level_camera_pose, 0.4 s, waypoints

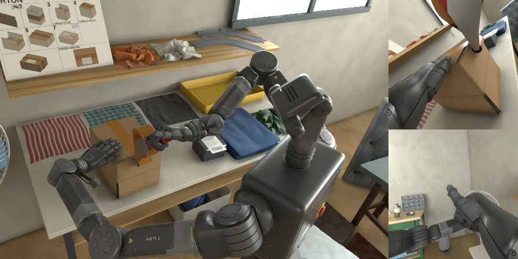R -47 632 702, -43 46 -78, -81 -58 11, 0, tips 67 94 80, 22 41 72, 5 37 69, -11 37 70, -29 51 81. L -239 871 882, 21 88 42, -38 47 -80, 29, tips 48 -106 74, 27 -145 95, 4 -154 101, -18 -148 94, -40 -124 84. Base. Camera 1805, 6 60 80, 99 -10 0
R488658425457546422419442511000t500500500i500500500m500500500r500500500l500500500 L440718470521588542462547420029t500500500i500500500m500500500r500500500l500500500 B500500500

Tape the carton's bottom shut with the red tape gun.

R489659424456548424421440507000t498502500i500500497m500503494r500502495l500500499 L440719470520589541462546420027t502502501m501504504
